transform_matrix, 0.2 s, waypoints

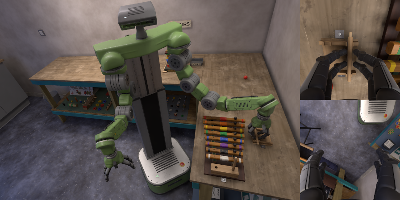R 387 -360 102, 0 0 -100, 0 100 0, 126, tips 18 -74 147, 18 74 147, -18 74 147, -18 -74 147. L 510 450 32, 0 0 -100, -62 -78 1, 14, tips 19 15 147, 18 -15 147, -18 -15 147, -18 16 146. Base. Camera 963 -277 955, -75 21 -62, 38 91 -15
right matrix: -1.000 0.000 -0.001 0.387 0.000 1.000 -0.001 -0.360 0.001 -0.001 -1.000 0.102; gripper: 0.126; thumb: 0.018 -0.074 0.147; index: 0.018 0.074 0.147; middle: -0.018 0.074 0.147; ring: -0.018 -0.074 0.147
left matrix: 0.784 -0.621 -0.003 0.510 -0.621 -0.784 -0.005 0.450 0.000 0.006 -1.000 0.032; gripper: 0.014; thumb: 0.019 0.015 0.147; index: 0.018 -0.015 0.147; middle: -0.018 -0.015 0.147; ring: -0.018 0.016 0.146
base: 0.000 0.000 0.000

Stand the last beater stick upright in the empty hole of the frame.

right matrix: -1.000 0.000 -0.003 0.387 0.000 1.000 0.000 -0.360 0.003 0.000 -1.000 0.102
left matrix: 0.784 -0.620 0.002 0.511 -0.620 -0.784 -0.003 0.450 0.003 0.001 -1.000 0.029; gripper: 0.005; thumb: 0.019 0.010 0.147; index: 0.018 -0.010 0.147; middle: -0.018 -0.009 0.147; ring: -0.018 0.012 0.146
